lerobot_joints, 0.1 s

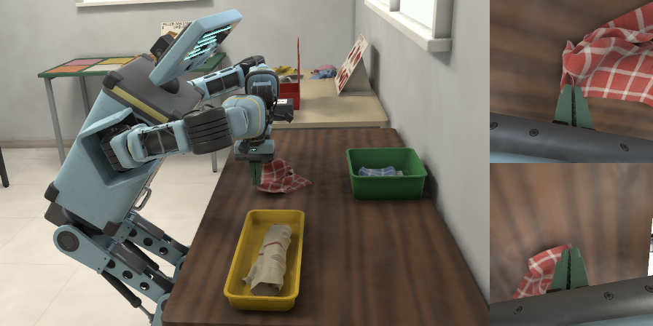R joints 146 36 -103 122 104 -80 173, 423 -122 55, 0 0 -100, -100 -1 0, 2. L joints 140 33 -98 119 101 -80 85, 430 89 46, 0 -7 -100, 0 -100 7, 2. Torso joints 273. Base. Camera 592 -1517 645, -13 93 -35, 99 12 -6
{"right_j1.pos": 146.4, "right_j2.pos": 35.5, "right_j3.pos": -103.2, "right_j4.pos": 121.8, "right_j5.pos": 104.2, "right_j6.pos": -80.4, "right_j7.pos": 172.9, "right_grip.pos": 2, "left_j1.pos": 139.8, "left_j2.pos": 32.8, "left_j3.pos": -97.7, "left_j4.pos": 119.2, "left_j5.pos": 100.9, "left_j6.pos": -80.2, "left_j7.pos": 85.1, "left_grip.pos": 2, "t1.pos": 273.0, "forward.pos": 0.0, "left.pos": 0.0, "turn_left.pos": 0.0}

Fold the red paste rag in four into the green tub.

{"right_j1.pos": 159.1, "right_j2.pos": 32.0, "right_j3.pos": -118.0, "right_j4.pos": 125.9, "right_j5.pos": 109.8, "right_j6.pos": -67.2, "right_j7.pos": 172.2, "right_grip.pos": 3, "left_j1.pos": 139.3, "left_j2.pos": 32.5, "left_j3.pos": -98.8, "left_j4.pos": 123.1, "left_j5.pos": 99.1, "left_j6.pos": -79.3, "left_j7.pos": 88.6, "left_grip.pos": 3, "t1.pos": 273.4, "forward.pos": 0.0, "left.pos": 0.2, "turn_left.pos": 0.0}
